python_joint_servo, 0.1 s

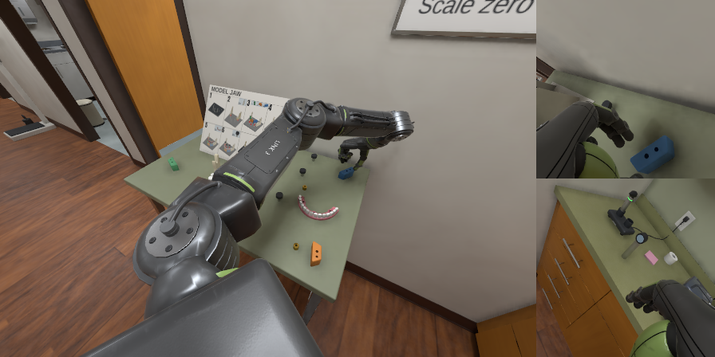R joints 122 69 -86 110 -103 104 -117, 441 -373 1155, 1 -1 -100, 87 -50 1, 96, tips 15 -12 123, 21 106 124, 4 106 125, -13 107 122, -28 104 102. L joints 100 32 -115 52 74 -90 107, 619 412 935, -1 0 -100, -4 -100 0, 39, tips 15 -20 124, 23 -74 125, 6 -74 125, -10 -40 66, -21 -39 60. Torso joints 381. Base. Head 60 41. Camera 66 73 1358, 37 65 -66, 87 -50 0
right.servo_j([2.133, 1.208, -1.505, 1.922, -1.806, 1.814, -2.034])
right.gripper.move(0.096)
right.move_thumb(0.015, -0.012, 0.123)
right.move_index(0.021, 0.106, 0.124)
right.move_middle(0.004, 0.106, 0.125)
right.move_ring(-0.013, 0.107, 0.122)
right.move_little(-0.028, 0.104, 0.102)
left.servo_j([1.741, 0.563, -2.011, 0.913, 1.284, -1.575, 1.875])
left.gripper.move(0.039)
left.move_thumb(0.015, -0.020, 0.124)
left.move_index(0.023, -0.074, 0.125)
left.move_middle(0.006, -0.074, 0.125)
left.move_ring(-0.010, -0.040, 0.066)
left.move_little(-0.021, -0.039, 0.060)
torso.move(0.381)
base.move(0.000, 0.000, 0.000)
head.move(1.047, 0.718)

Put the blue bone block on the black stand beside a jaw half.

right.servo_j([2.135, 1.209, -1.504, 1.924, -1.804, 1.815, -2.033])
left.servo_j([1.715, 0.524, -2.007, 0.814, 1.280, -1.556, 1.842])
left.gripper.move(0.040)
